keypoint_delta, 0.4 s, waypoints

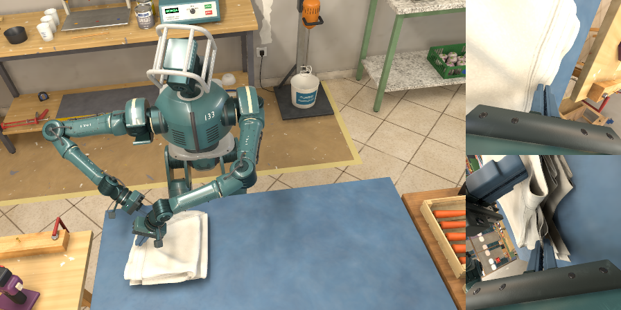R -386 1239 891, 76 57 -31, -54 82 19, 4. L -421 1232 774, -57 82 -6, -81 -57 -9, 2. Base. Camera 1289, -4 72 70, 100 6 0

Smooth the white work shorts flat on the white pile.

R510500504498503501503496500 L500502500496497499504502500 B500500500
